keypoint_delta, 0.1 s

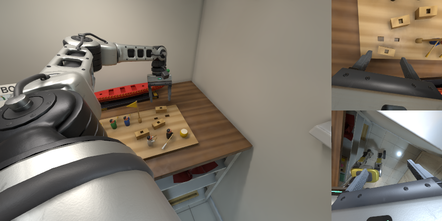R 318 76 -100, 0 100 0, 83 0 -56, 110. L -27 387 525, 3 96 -26, -99 -1 -13, 79. Base. Head 52 42. Camera 481, 0 66 75, 100 0 0

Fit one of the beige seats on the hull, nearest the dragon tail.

R499500500 L499510498502500500502500500 B500500500
